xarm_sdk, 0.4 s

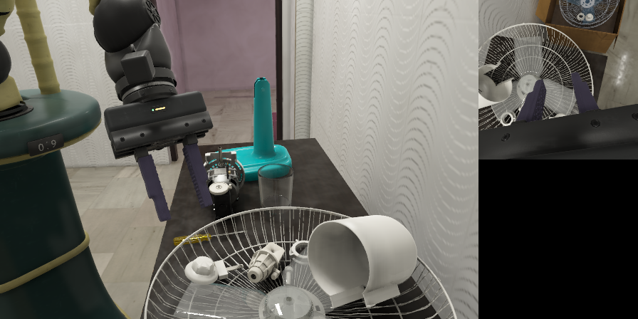R 585 55 982, 53 -17 -83, -34 -94 -3, 38. Camera 865 -138 1181, -64 65 -41, 73 68 -6
arm.set_servo_cartesian([585.4, 54.6, 982.4, -178.1, -33.5, -20.8])
arm.set_gripper_position(296)

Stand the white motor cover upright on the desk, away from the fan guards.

arm.set_servo_cartesian([615.1, 79.0, 943.1, -185.7, -33.5, 9.7])
